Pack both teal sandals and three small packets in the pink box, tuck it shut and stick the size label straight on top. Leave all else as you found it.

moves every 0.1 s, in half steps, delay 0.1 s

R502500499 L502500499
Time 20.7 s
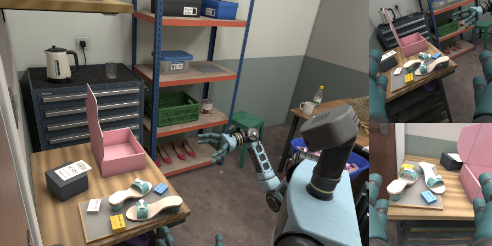C527 R535654496409514460458483589112t519434631i519566631m481566631r481434631e619697472 L511630356485510598596525512112t519566631i519434631m481434631r481566631e564686294

B500499501
B501495503
R502498501 B503490505
B505485508
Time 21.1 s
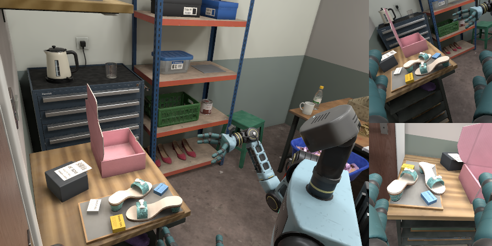C527 R535654496410515460458483589112t519434631i519566631m481566631r481434631e619697473 L512630356485510598596525512112t519566631i519434631m481434631r481566631e564686295

B507480511
B508474515
B510470517
L503498503 B511465519
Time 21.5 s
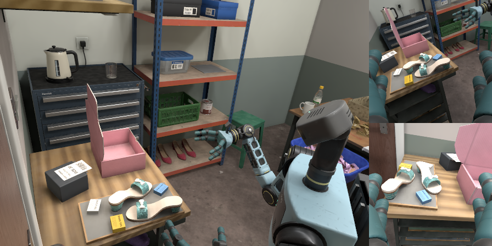C527 R531654504411515456454483587112t519434631i519566631m481566631r481434631e617697485 L514630364481510598596525516112t519566631i519434631m481434631r481566631e569686305

B513461522
B514457525
B516453527
B517449529
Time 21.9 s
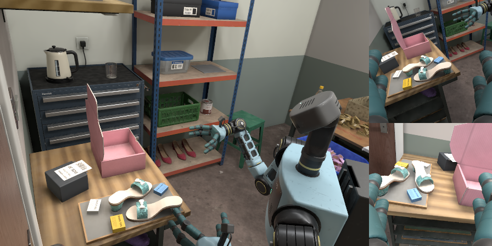C527 R526654515414515451449483584112t519434631i519566631m481566631r481434631e613697498 L518630374475510596594525522112t519566631i519434631m481434631r481566631e575686316

B519445531
B520442533
B521439534
B522436536
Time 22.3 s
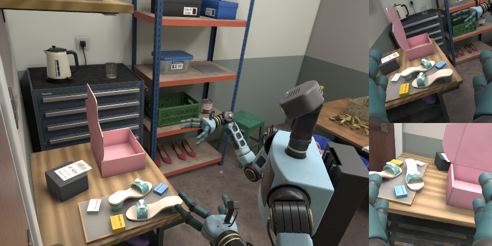C527 R515654533420515442440483579112t519434631i519566631m481566631r481434631e602697529 L521630392465510593592525532112t519566631i519434631m481434631r481566631e585686343

B522434537
B523432539
B524430540
R502500501 B525428541
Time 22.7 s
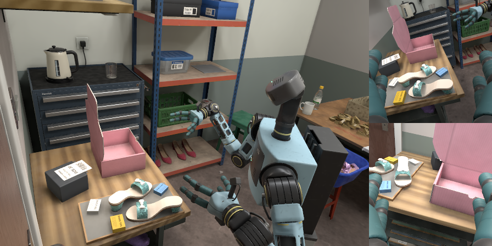C527 R504654550426515435433483572112t519434631i519566631m481566631r481434631e593697549 L524630409456510589588525540112t519566631i519434631m481434631r481566631e591686363

B525427541
B526427541
B526427542
B526427542
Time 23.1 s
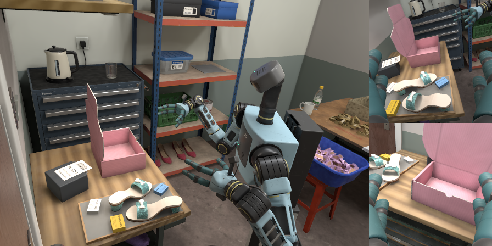C527 R485654570435514425424484563112t519434631i519566631m481566631r481434631e571697585 L523630434445510583582525552112t519566631i519434631m481434631r481566631e597686400

B526426542
B525427541
B525428541
B524430540
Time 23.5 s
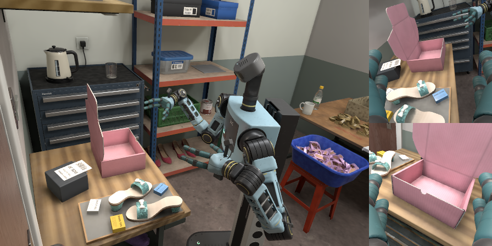C527 R468654584443514419418484554112t519434631i519566631m481566631r481434631e555697605 L521630453436510576576525560112t519566631i519434631m481434631r481566631e598686423

B524431539
B523433538
B522435537
B521438535
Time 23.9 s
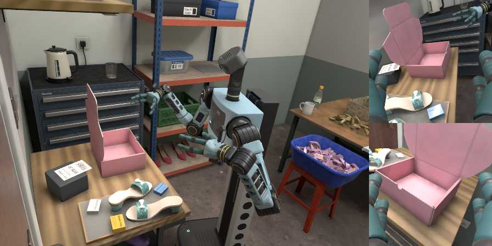C527 R449654597453514413412484545112t519434631i519566631m481566631r481434631e532697628 L516630472428510569569525568112t519566631i519434631m481434631r481566631e596686452

B520441533
B519445531
B518448529
B516452527
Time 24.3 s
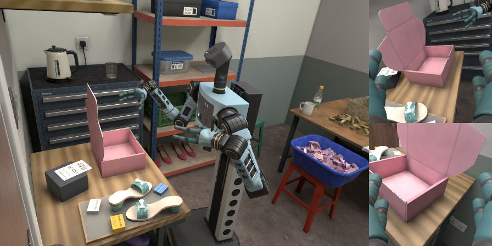C527 R430654607462514408408484535112t519434631i519566631m481566631r481434631e507697648 L509630490421510561561525575112t519566631i519434631m481434631r481566631e590686482

B515455526
B513460523
B512464520
B510469517
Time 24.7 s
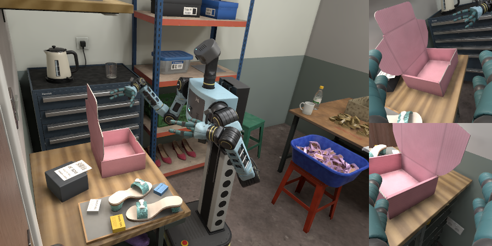C527 R417654613469514406406484529112t519434631i519566631m481566631r481434631e491697659 L504630501417511555556525579112t519566631i519434631m481434631r481566631e585686498

B509473515
B507478513
B505483510
B503489507
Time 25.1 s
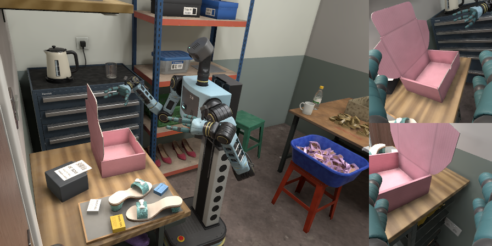C527 R410654615472514405405484526112t519434631i519566631m481566631r481434631e483697663 L501630507415511552553525581112t519566631i519434631m481434631r481566631e583686506

B502494503
hold
hold
hold
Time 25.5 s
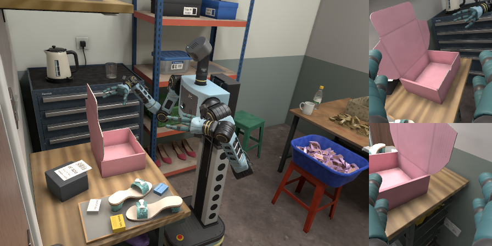C527 R409654615473514405405484525112t519434631i519566631m481566631r481434631e480697665 L501630508415510551552525582112t519566631i519434631m481434631r481566631e582686509

hold
hold
hold
L494508490502496494500
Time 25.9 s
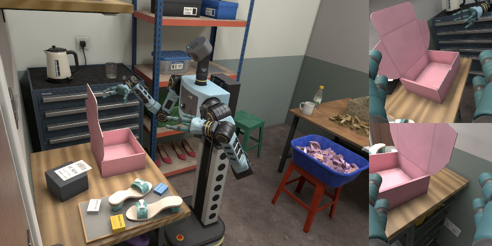C527 R409654615473515405405484525112t519434631i519566631m481566631r481434631e480697665 L501630508415510551552525582112t519566631i519434631m481434631r481566631e582686509

L475532462507484477500
L451568417511466453500e523464469
L436608374516444430500e530444454
L437642341513428416500e530430444
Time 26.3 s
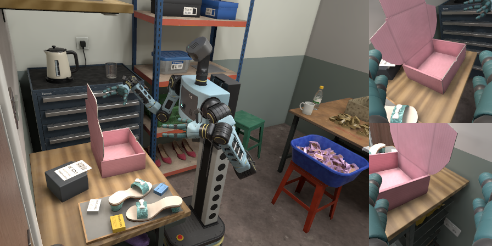C527 R409654615473514405405484525112t519434631i519566631m481566631r481434631e480697665 L494640496412527539543509590112t519566631i519434631m481434631r481566631e585681504

L453656327507418415500e528422444
L478646336496422424500
L495612370492436442500
L506568419489458464500
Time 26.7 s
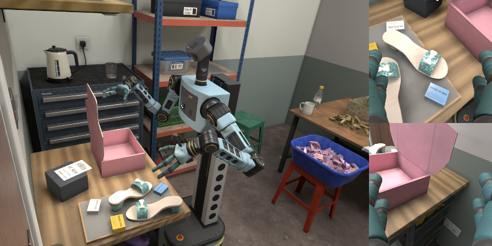C527 R409654615473515405405484525112t519434631i519566631m481566631r481434631e480697665 L488665468424565504502496600112t519566631i519434631m481434631r481566631e589668495

L506532462
hold
hold
hold
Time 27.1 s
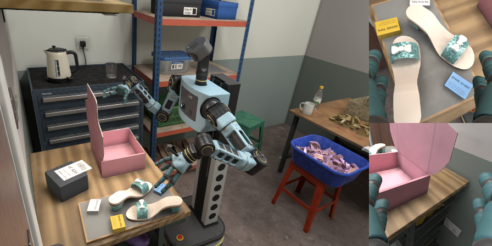C527 R409654615473515405405484525112t519434631i519566631m481566631r481434631e480697665 L488670463429570495492499600112t519566631i519434631m481434631r481566631e589666494

hold
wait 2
L503496503
hold
hold
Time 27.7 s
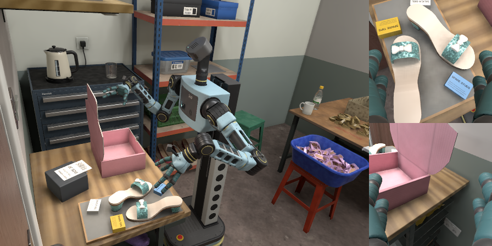C527 R409654615473515405405484525112t519434631i519566631m481566631r481434631e480697665 L488670463429570495492499600112t519566631i519434631m481434631r481566631e589666494

hold
L497514487501498498500t500497500i500504500m500504500r500496500
L492530469500494494500t500488500i500512500m500512500r500488500
L485546450502480480500t500488500i500512500m500512500r500488500
L479552440503468466500t500489500i500511500m500511500r500489500
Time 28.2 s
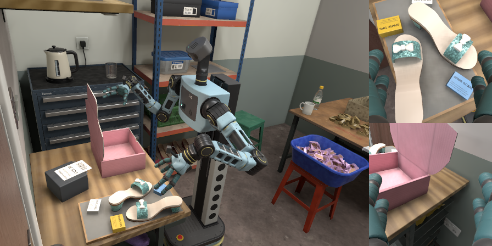C527 R409654615473515405405484525112t519434631i519566631m481566631r481434631e480697665 L488673460431572494490499600102t519559632i519440631m481440631r481560632e588664492

L481550441502470469500t500489500i500511500m500511500r500489500
L486544446502480480500t500489500i500511500m500511500r500489500
L493528465t500498500i500503500m500503500r500497500
Lt500489500i500518500m500518500r500483500
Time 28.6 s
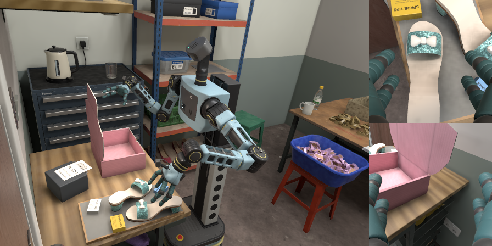C527 R408654615473515405405484525112t519434631i519566631m481566631r481434631e480697665 L485681450444582487476499597079t519547631i519451631m481451631r481548631e584656485

Lt500497500i500504500m500504500r500496500
hold
hold
hold
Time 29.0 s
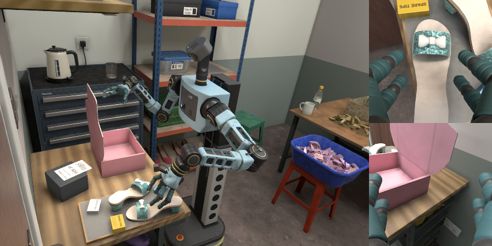C527 R409654615473515405405483525112t519434631i519566631m481566631r481434631e480697665 L485683448445583486475500597065t519541631i519460632m481460632r481540632e584654484

hold
Le497514503
Le485540508
Le473568515
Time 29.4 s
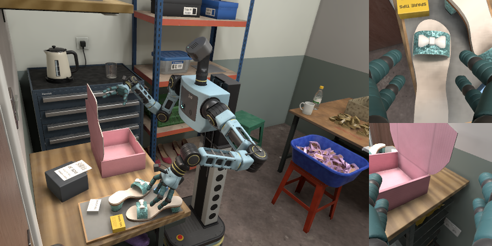C527 R409654615473515405405483525112t519434631i519566631m481566631r481434631e480697665 L485683448445583486474500597068t519542631i519458631m481458631r481542631e584655485

L501498502e457586521
Le445592526
Le433592531
Le423588537
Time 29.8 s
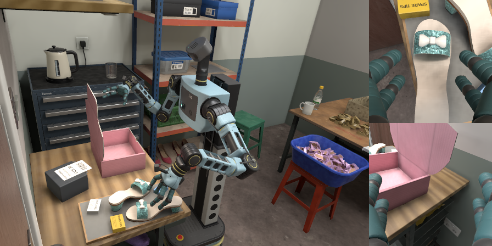C527 R409654615473515405405484525112t519434631i519566631m481566631r481434631e480697665 L485683448445582486475500597068t519542631i519458631m481458631r481542631e575672489

Le414582538
Le429558532
hold
hold
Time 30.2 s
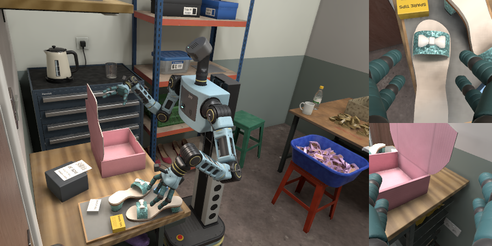C527 R408654615473515405405484525112t519434631i519566631m481566631r481434631e480697665 L484683448445582486475500597068t519542631i519458631m481458631r481542631e562683495

hold
hold
L503528503
L503556505e511524528
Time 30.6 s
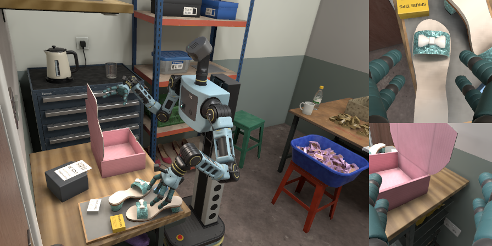C527 R409654615473515405405484525112t519434631i519566631m481566631r481434631e480697665 L484683448445582486475500597068t519542631i519458631m481458631r481542631e562683495

L503568505
L501556502
L501532502
hold
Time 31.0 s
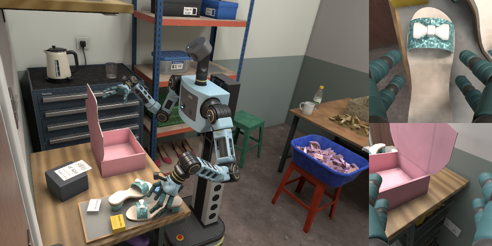C527 R409654615473515405405484525112t519434631i519566631m481566631r481434631e480697665 L485693449445582486475500597068t519542631i519458631m481458631r481542631e564687499

hold
hold
L501500502t500495500i500505500m500505500r500495500
Lt500489500i500511500m500511500r500489500
L502500501t500489500i500511500m500511500
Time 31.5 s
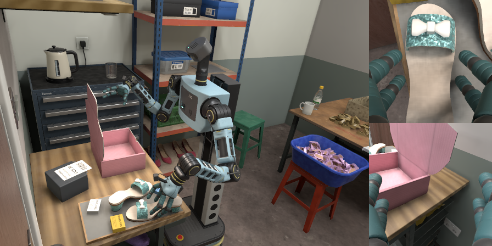C527 R409654615473515405405484525112t519434631i519566631m481566631r481434631e480697665 L485694449445582486475500597060t519538631i519461632m481461632r481539632e565687500

Lt500488500i500512500m500512500r500488500
Lt500488500i500512500m500500499
L501496502t500494499i500506499m500502499r500498499
L501482502t500499498i500505498m500508498r500492498
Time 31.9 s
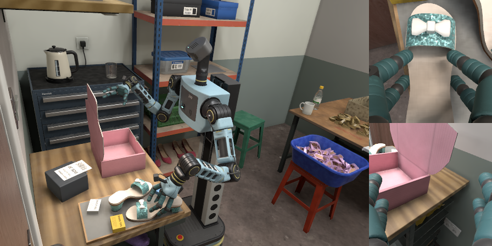C527 R409654615473515405405484525112t519434631i519566631m481566631r481434631e480697665 L485694449445582486475500597036t519525632i519473632m481465632r481533632e565687500

L503464503t500496497i500510496m500518496r500485496
L509434511t500490497i500518494m500526494r500476494e491484479
L516412525t500490497m500526493r500476493e502472469
L508402558e519460464
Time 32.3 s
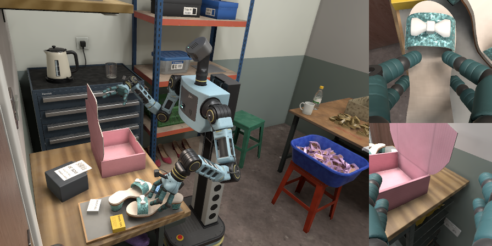C527 R409654615473515405405484525112t519434631i519566631m481566631r481434631e480697665 L485687449445582486475500597017t519518628i519485627m481467631r481532631e564686498

L493406592500506500500i500504499m500525494e538440453
L467422617499520502500t500500501e529436450
L445440630499536502500t500501501i500499501e503444453
L428456631499550502500i500499500e471454456
